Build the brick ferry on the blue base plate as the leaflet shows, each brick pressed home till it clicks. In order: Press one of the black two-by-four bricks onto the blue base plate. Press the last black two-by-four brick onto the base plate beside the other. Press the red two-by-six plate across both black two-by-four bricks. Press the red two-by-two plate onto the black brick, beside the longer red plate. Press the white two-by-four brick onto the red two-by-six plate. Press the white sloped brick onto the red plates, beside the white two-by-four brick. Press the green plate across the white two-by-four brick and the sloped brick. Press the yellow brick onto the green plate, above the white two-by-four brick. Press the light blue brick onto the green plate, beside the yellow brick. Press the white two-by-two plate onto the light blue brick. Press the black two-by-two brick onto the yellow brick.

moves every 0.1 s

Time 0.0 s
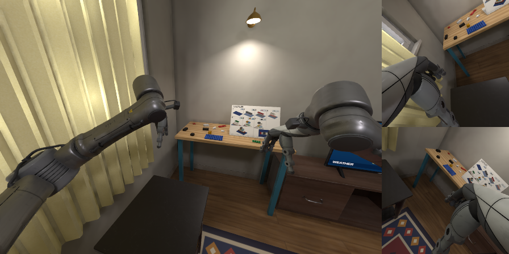C519 R569565343500600500493500600104t509490633i525612635m507613635r489613631e638564285 L467561375500600500507500400104t509510633i525388635m506387635r489387631e401561318 E496519

R499500499 L499500499
E502510
E508535
E516569
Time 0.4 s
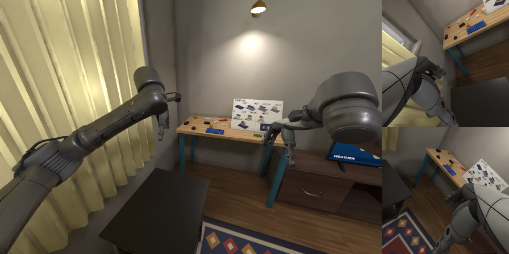C524 R571563342500600500495500600104t509490633i525612635m507613635r489613631e639562282 L469559375500600500505500400104t509510633i525388635m506387635r489387631e403559319 E497524

E524599
E528616
E528615
E523595
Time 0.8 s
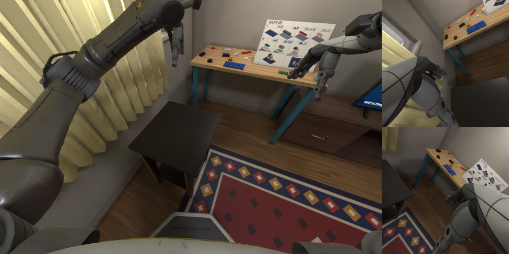C551 R583551337500600500506500600104t509490633i525612635m507613635r489613631e645550270 L486547381500600500495500400104t509510633i525388635m506387635r489387631e414547333 E504551

E514561
L499501499
hold
hold
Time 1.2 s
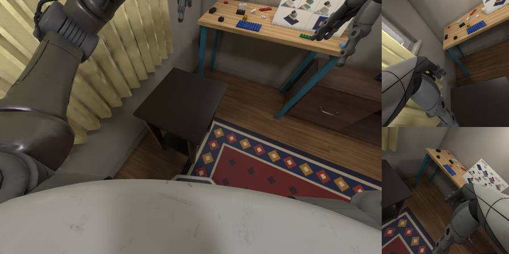C560 R587548336500600500509500600104t509490633i525612635m507613635r489613631e646547268 L491544384500600500491500400104t509510633i525388635m506387635r489387631e417544338 E506560

hold
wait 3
B502495499
B506487498
B511477496
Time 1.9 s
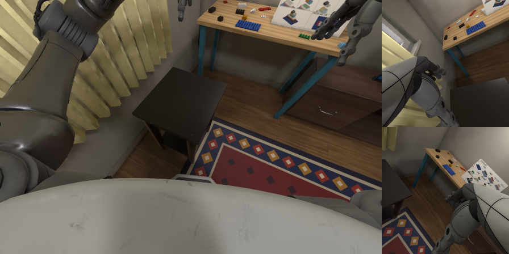C560 R587547336500600500509500600104t509490633i525612635m507613635r489613631e647547268 L491543384500600500491500400104t509510633i525388635m506387635r489387631e418544338 E506560

R503503500 B516467494
B519458493
B522451492
B525446491
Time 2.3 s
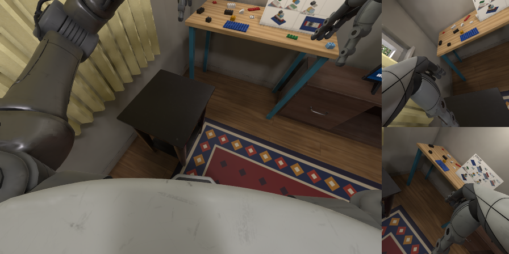C560 R587548336500600500509500600104t509490633i525612635m507613635r489613631e647547268 L491544384500600500491500400104t509510633i525388635m506387635r489387631e418544338 E506560

B527443491
B527441491
B527440490
B527442490
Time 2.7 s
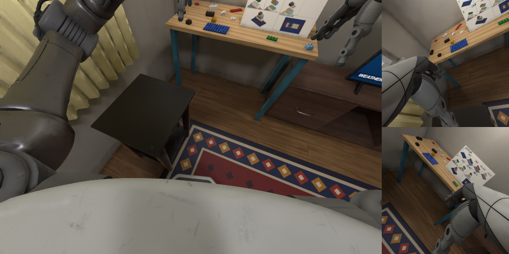C560 R587548336500600500509500600104t509490633i525612635m507613635r489613631e650547268 L491544384500600500491500400104t509510633i525388635m506387635r489387631e421544339 E506560

B525446491
B523451492
B520457493
B516465494
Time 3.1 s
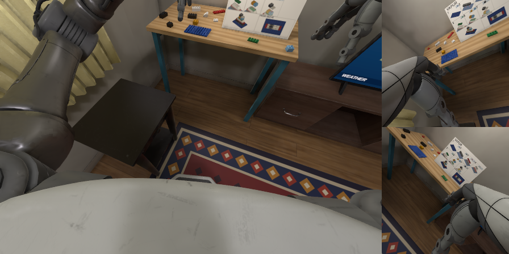C560 R587548336500600500509500600104t509490633i525612635m507613635r489613631e646547267 L491544384500600500491500400104t509510633i525388635m506387635r489387631e417544337 E506560

B512475495
B507485497
B503494499
B504498499
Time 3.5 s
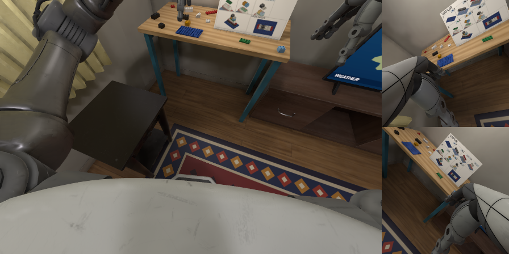C560 R587548336500600500509500600104t509490633i525612635m507613635r489613631e645547268 L490544384500600500491500400104t509510633i525388635m506387635r489387631e416544337 E506560

B510498498
B518496497
B525494496
B531493495
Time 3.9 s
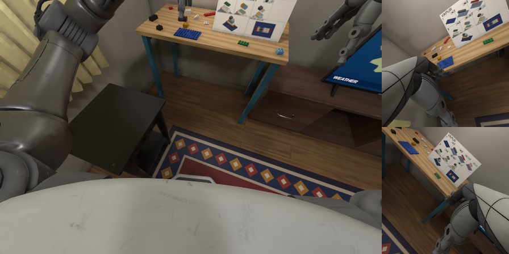C560 R587548336500600500509500600104t509490633i525612635m507613635r489613631e646547268 L491544384500600500491500400104t509510633i525388635m506387635r489387631e418544338 E506560

B536492493
B541490492
B546489492
B550488491
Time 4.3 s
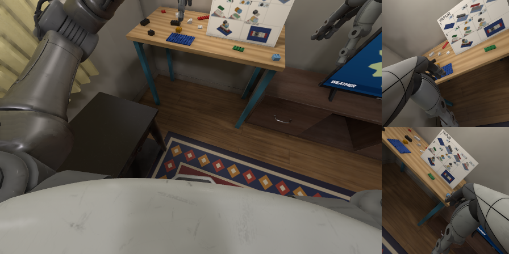C560 R587548336500600500509500600104t509490633i525612635m507613635r489613631e646547268 L491543384500600500491500400104t509510633i525388635m506387635r489387631e418544338 E506560

B553487490
B555487490
B557487490
B557486489
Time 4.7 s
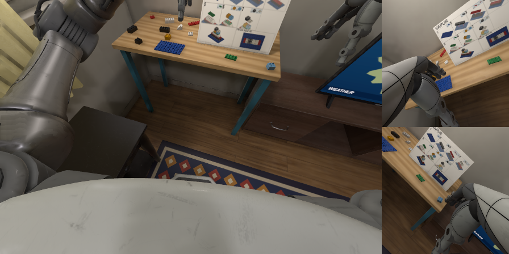C560 R587548336500600500509500600104t509490633i525612635m507613635r489613631e646547268 L491544384500600500491500400104t509510633i525388635m506387635r489387631e417544338 E506560

B557486489
B556487490
B554487490
B551488491
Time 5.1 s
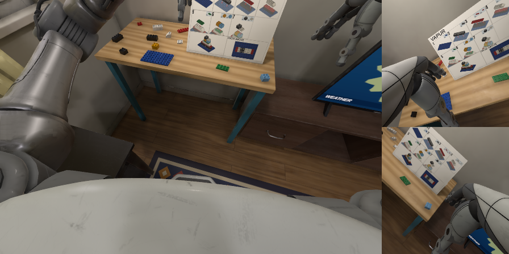C560 R587548336500600500509500600104t509490633i525612635m507613635r489613631e646547267 L491544384500600500491500400104t509510633i525388635m506387635r489387631e417543337 E506560

B548489492
B543490492
B538491493
B533492494
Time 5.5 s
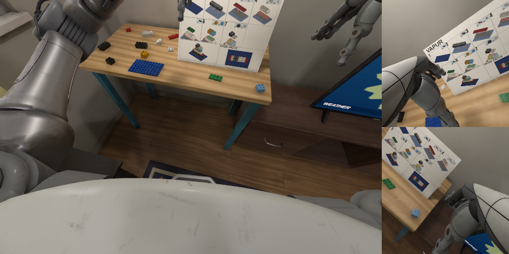C560 R587548336500600500509500600104t509490633i525612635m507613635r489613631e646547267 L491544384500600500491500400104t509510633i525388635m506387635r489387631e417543337 E506560

B527493495
B520495496
B513497498
B506499499
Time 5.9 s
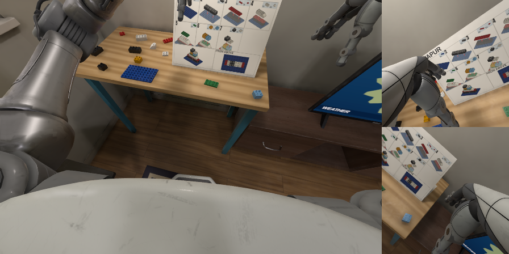C560 R587548336500600500509500600104t509490633i525612635m507613635r489613631e646547267 L491544383500600500491500400104t509510633i525388635m506387635r489387631e417543337 E506560

hold
hold
hold
hold
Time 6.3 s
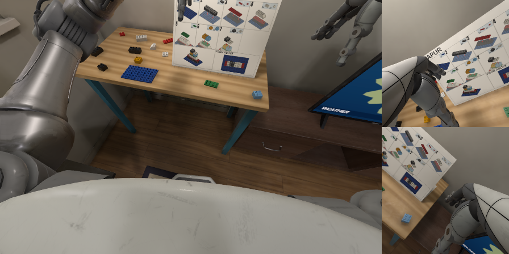C560 R587548336500600500509500600104t509490633i525612635m507613635r489613631e646547268 L491543384500600500491500400104t509510633i525388635m506387635r489387631e417544338 E506560

R499500500 L499501500
R499498499 L499498499
R499494498e500493503 L499494498e501491501
R499490498e499488502 L499490498e500486500
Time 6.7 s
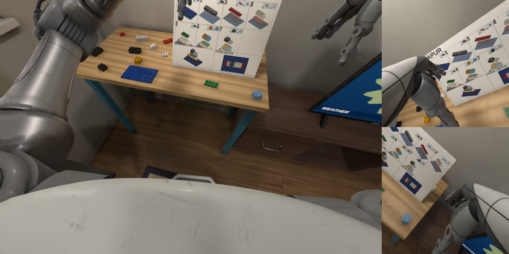C560 R587548336500600500509500600104t509490633i525612635m507613635r489613631e646547268 L491544384500600500491500400104t509510633i525388635m506387635r489387631e417544338 E506560

R499487499e499484502 L499487499e501483501
R499484499e499482503 L498485499e503482500
R499480499e499479504 L499480499e502479501
R499477499e498477504 L499477499e503476501
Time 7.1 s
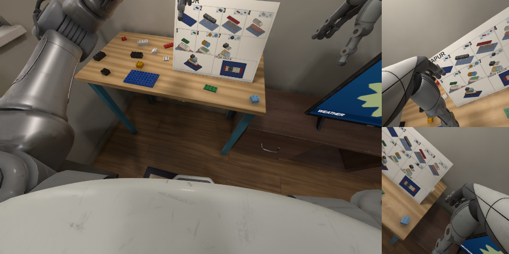C560 R587547336500600500509500600104t509490633i525612635m507613635r489613631e646547268 L491543384500600500491500400104t509510633i525388635m506387635r489387631e417543338 E506560

R499474499e498473504 L499473499e503472501
R499476499e499475503 L499476499e501473501
R499478499e499476503 L499478499e501475500
R499481499e499480503 L499481499e501479501
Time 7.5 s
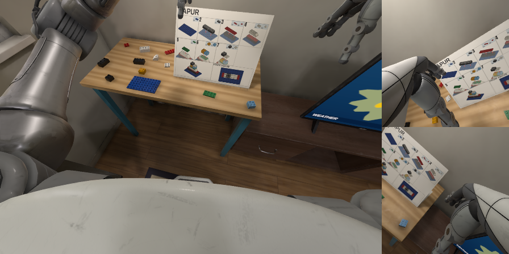C560 R587546336500600500509500600104t509490633i525612635m507613635r489613631e646546268 L491542384500600500491500400104t509510633i525388635m506387635r489387631e418542338 E506560

R499482499e499480503 L498482499e501479501
R499479499e499477503 L499479499e501476501
R498478498e499476503 L499478499e501475501
R499478498e499476503 L499478498e502475501
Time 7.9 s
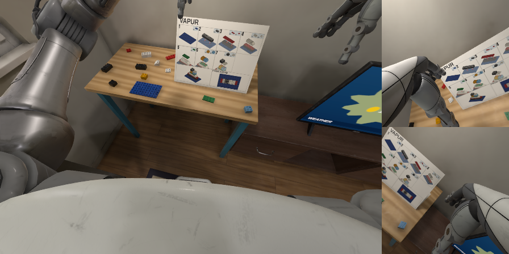C560 R587546336500600500509500600104t509490633i525612635m507613635r489613631e646546268 L491542384500600500491500400104t509510633i525388635m506387635r489387631e418542338 E506560

R499478499e499476503 L498479499e501476501
R499478499e499476504 L499478499e502476500
R499481499e499479503 L499481499e502478501
R499481499e499479503 L499481499e501477501
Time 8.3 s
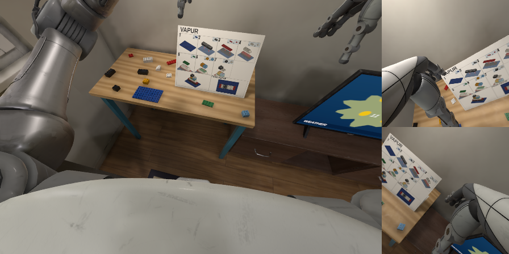C560 R587546336500600500509500600104t509490633i525612635m507613635r489613631e646546268 L491542384500600500491500400104t509510633i525388635m506387635r489387631e418542338 E506560

R499478499e499477504 L499479499e502476500
R499481499e499479504 L498481498e502479500
R499483499e499481503 L498482498e501479501
R498480499e499478503 L499480499e501476501
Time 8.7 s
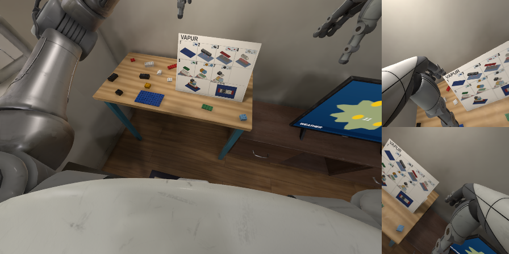C560 R587546336500600500509500600104t509490633i525612635m507613635r489613631e646546268 L491542384500600500491500400104t509510633i525388635m506387635r489387631e417543338 E506560

R498478498e499476503 L499479499e502475501
R499478498e499476503 L499478499e502475501
R499477499e499476504 L499477499e502474501
R499477499e499476504 L499477499e502475501
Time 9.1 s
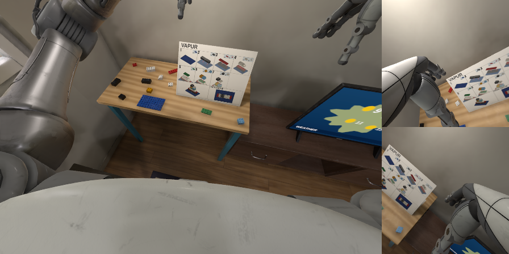C560 R587546336500600500509500600104t509490633i525612635m507613635r489613631e646546268 L491542384500600500491500400104t509510633i525388635m506387635r489387631e418542338 E506560

R499477499e499476504 L498477499e502475500
R499482499e499480503 L498482499e501479501
R499482499e499480503 L498482499e501479501
R499480499e499478503 L499480498e501476501
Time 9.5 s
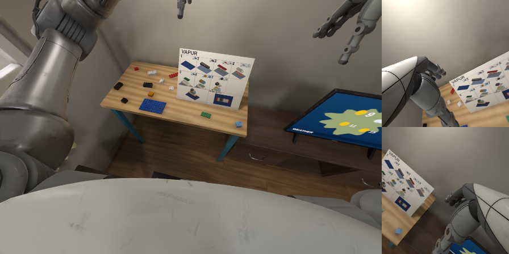C560 R587546336500600500509500600104t509490633i525612635m507613635r489613631e646546268 L491542384500600500491500400104t509510633i525388635m506387635r489387631e417543337 E506560

R499478498e499476503 L499478498e502475501
R498477498e499476504 L499477499e502475501
R498477498e499476504 L498478499e502475501
R499479499e499477503 L498480499e501476501
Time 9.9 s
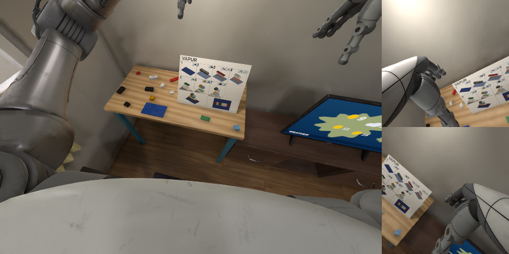C560 R587546336500600500509500600104t509490633i525612635m507613635r489613631e646546268 L491542384500600500491500400104t509510633i525388635m506387635r489387631e417543337 E506560

R499481499e499478502 L499482499e501477501
R499485499e499481502 L499484498e501479501
R499488499e500485503 L499488498e500483500
R499492499e500490504 L498492499e501488500
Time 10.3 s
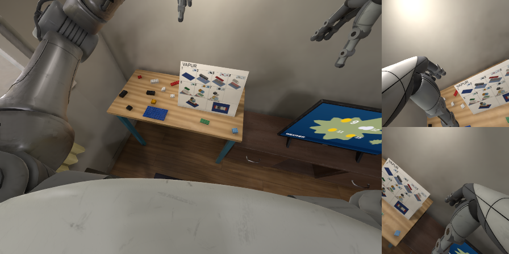C560 R587548336500600500509500600104t509490633i525612635m507613635r489613631e646547267 L491544383500600500491500400104t509510633i525388635m506387635r489387631e417544337 E506560

R499495499 L498496499e502495501
R499498499
hold
hold
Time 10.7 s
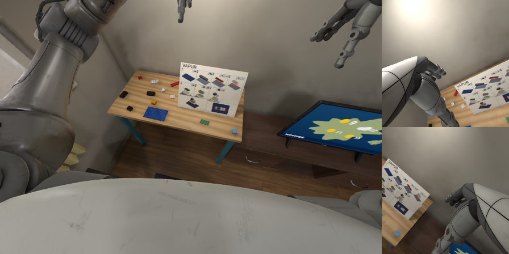C560 R587549336500600500509500600104t509490633i525612635m507613635r489613631e646548267 L491545384500600500491500400104t509510633i525388635m506387635r489387631e417545337 E506560

hold
hold
Lm500501500
Li498500500m499513501r500507501
Li495500500m498546486r499535497
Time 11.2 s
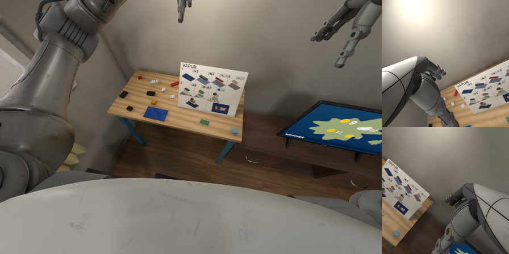C560 R587549336500600500509500600104t509490633i525612635m507613635r489613631e646548267 L491544383500600500491500400103t509510633i524388635m506395636r489391632e417544337 E506560

Li493500500m499558464r499565471
Li494500499m501549451r500559449
Lm502522462r500533445
Lm501506482r500508467
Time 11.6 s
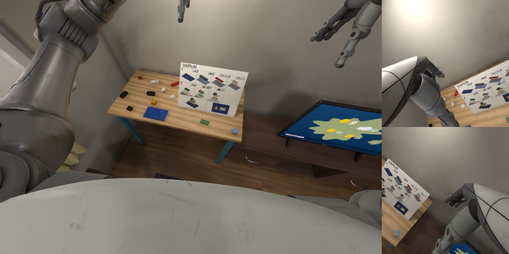C560 R587549336500600500509500600104t509490633i525612635m507613635r489613631e646548267 L491544383500600500491500400072t509510633i517392636m506452587r488457579e417544337 E506560

Li499497499m501502492r501501488
Lm500500495r501500496
L497503499t501495501i500501500m500500496
L495507498t501492501i499506501e495497498
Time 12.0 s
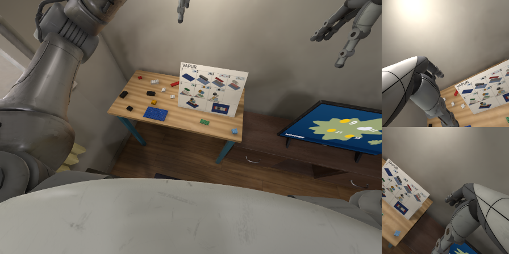C560 R587548336500600500509500600104t509490633i525612635m507613635r489613631e646547267 L491545384500600500491500400069t509508634i517393636m507453581r489457571e417545337 E506560

L490514496t502489500i500509500e483497496
L484523493t502489500i500506499e472496492
L479533491t502490499e464495488
L474541490t502491496i500505499e459501485
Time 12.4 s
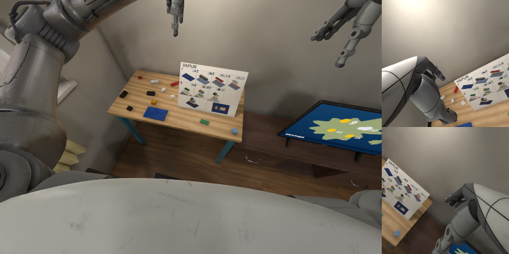C560 R587548336500600500509500600104t509490633i525612635m507613635r489613631e646548267 L484557381500600500491500400051t511494634i517402636m507453580r489457571e405544334 E506560

Re499499504 L472545489t502490493i499507496e463513484
L471547489t503490490i500510493e468523484
L472548490t502492492i500510490e469526482
L472548489t501496496i501510492
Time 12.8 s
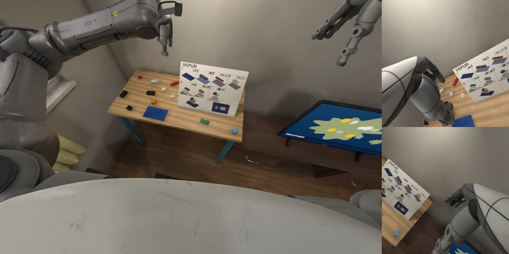C560 R587547336500600500509500600104t509490633i525612635m507613635r489613631e646547267 L472576376500600500491500400032t514482623i516414627m507453580r489457571e389552326 E506560

L471547488500501500500t501498498i500504495
L471547488i500503498
L471547489e476528475
L472548490t500499500
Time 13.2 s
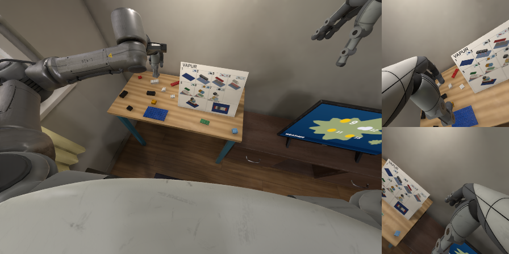C560 R587548336500600500509500600104t509490633i525612635m507613635r489613631e647547267 L460597372500600500490500400029t514481622i517419624m507453580r489457571e377565315 E506560

L472548489t500497502i501505499m500500499
L472548489t500501500i500501500m500501500
L472548489t500499500i500499500
L472547489t500500499
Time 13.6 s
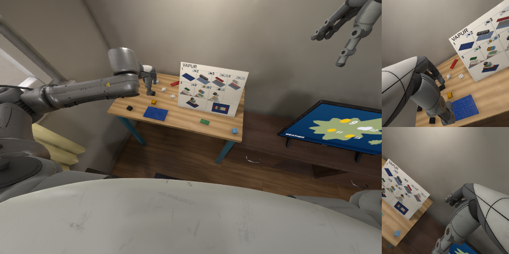C560 R587548336500600500509500600104t509490633i525612635m507613635r489613631e647547267 L448618367500600500490500400028t515480623i517420624m507453580r489457571e367575301 E506560

L472548489
L472548489m500499500
L473547489500501500500e486509473
L472547489e487507474
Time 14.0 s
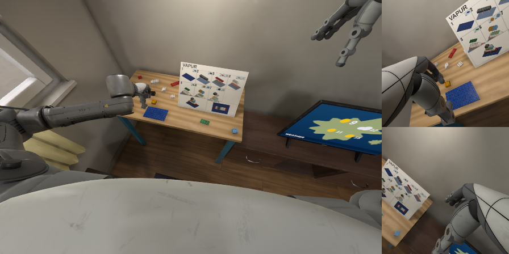C560 R587548336500600500509500600104t509490633i525612635m507613635r489613631e647547267 L436638363500600500489500401028t515480622i517419624m507453580r489457571e361581288 E506560

L472548489e490509475
L473547489e492511476
L473547489e494511477
L473547489e495512478
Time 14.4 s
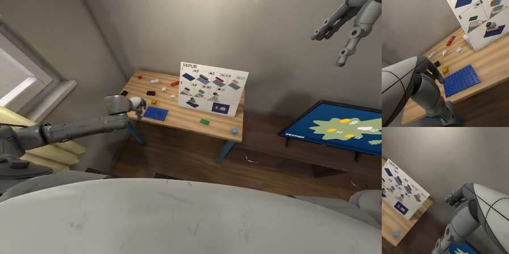C560 R587548336500600500509500600104t509490633i525612635m507613635r489613631e647547267 L424659358500600500489500401028t515480622i517419624m507453580r489457571e357586277 E506560

L477545491e499514482
L487542494e504517489
L496534497
L500523498
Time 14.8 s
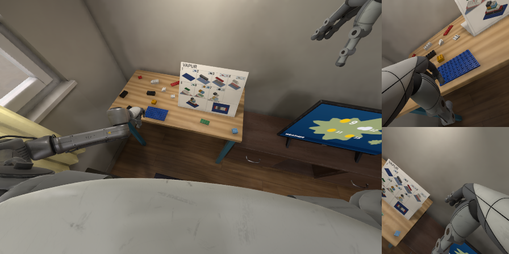C560 R587548336500600500509500600104t509490633i525612635m507613635r489613631e647547267 L419675356500600499489499401028t515480622i517419624m507453580r489457571e359594271 E506560

L500512499
L500505499
hold
hold
hold
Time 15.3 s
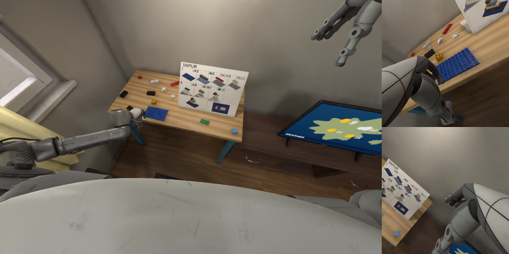C560 R587548336500600500509500600104t509490633i525612635m507613635r489613631e647547267 L419677356500600500489500401028t515480622i517419624m507453580r489457571e360596270 E506560

L500501500 B502500500
B507501500
B516502500
B525504500
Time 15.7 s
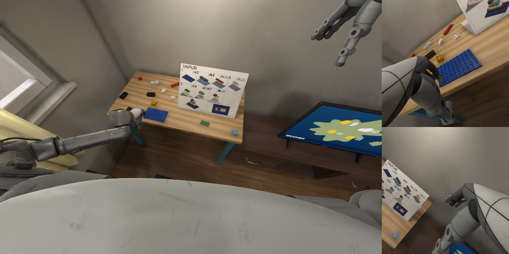C560 R587547337500600500509500600104t509490633i525612635m507613635r489613631e647547268 L419677358500600500489500401028t515480622i517419624m507453580r489457571e360596271 E506560

B533505499
B540506499
B546507500
B550508500
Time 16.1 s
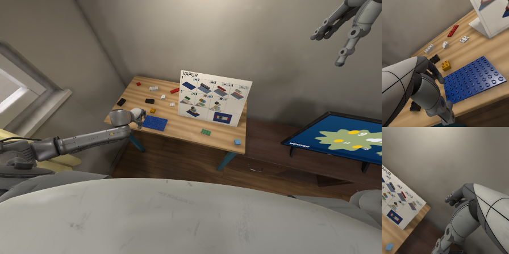C560 R587548337500600500509500600104t509490633i525612635m507613635r489613631e647547265 L419677357500600500489500401028t515480622i517419624m507453580r489457571e360596268 E506560

B553508499
B555508499
B555508499
B554508499
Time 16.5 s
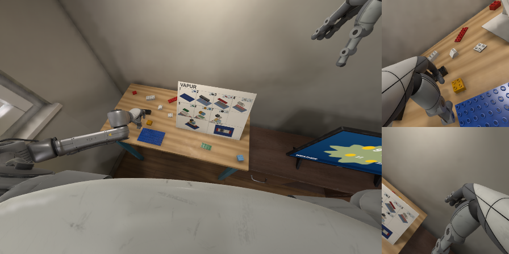C561 R585549333499600499509501600104t509490633i525612635m507613635r489613631e642545259 L416677352499600499489499401028t515480622i517419624m507453580r489457571e354594260 E506560

B551508500
B547508501
B542507500
B535505499
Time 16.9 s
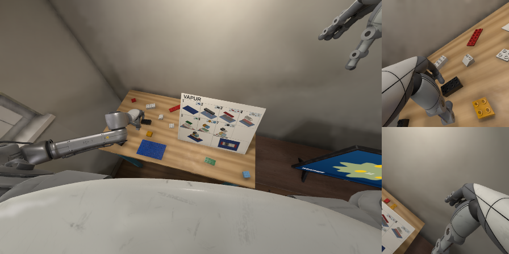C561 R587546328501600500509500600104t509490633i525612635m507613635r489613631e648543254 L419676349500600500489500401028t515480622i517419624m507453580r489457571e358593258 E506560

B528504499
B520503499
B512502500
hold
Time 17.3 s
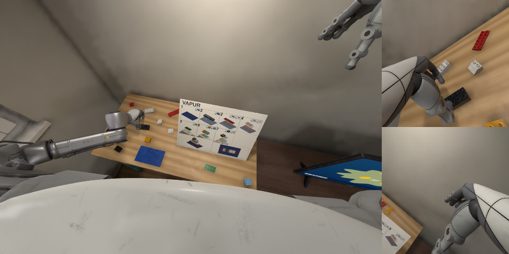C561 R586547328500600499509501600104t509490633i525612635m507613635r489613631e648542254 L419676348500600500489500401028t515480622i517419624m507453580r489457571e357593258 E506560

hold
hold
hold
R501501501
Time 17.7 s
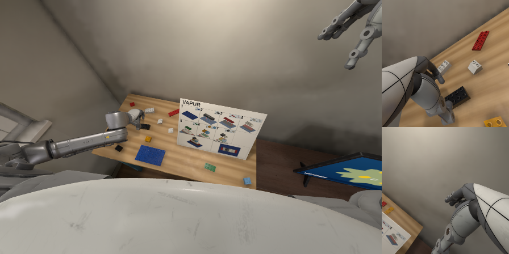C561 R586547329500600500509500600104t509490633i525612635m507613635r489613631e647543257 L418676350500600500489500401028t515480622i517419624m507453580r489457571e357593260 E506560

hold
hold
R501498495
hold
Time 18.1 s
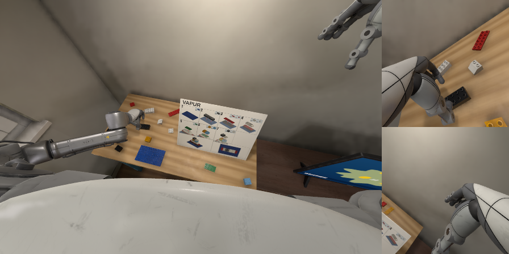C561 R587546329500600500509500600104t509490633i525612635m507613635r489613631e647543256 L419676349500600500489500401028t515480622i517419624m507453580r489457571e357593260 E506560

hold
R500502498500500500500 L501506498
L502513498
L501519497
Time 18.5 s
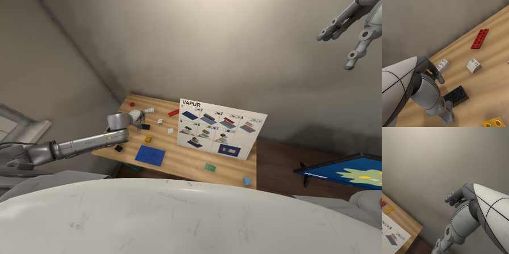C561 R586547329501600499509500600104t509490633i525612635m507613635r489613631e647543256 L419679349500600500489500401028t515480622i517419624m507453580r489457571e358595259 E506560

L500521497
L500519497
R501499497 L501516497t500499500i500502500
L500511498t501495500i501505500
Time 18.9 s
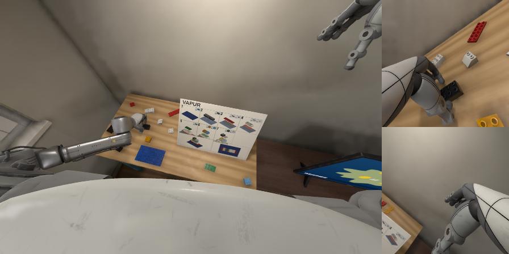C561 R586547329501600499509500600104t509490633i525612635m507613635r489613631e647543256 L419686349500600500489500401027t515479622i517420624m507453580r489457571e361600258 E506560

L500507498
L499504498i501505500
L499502498t501496500i500505500
Lt501496500i500505500
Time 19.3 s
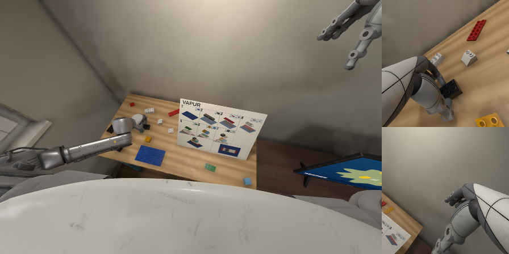C561 R586547329501600499509500600104t509490633i525612635m507613635r489613631e647543256 L419688349500600500489500401018t516474622i518426624m507453580r489457571e362601258 E506560

Lt501496500i500505500
Lt500500499i500501500
Lt501490497i502510496m500500498r500500499
Lt502479493i504521490m500500496r500500497
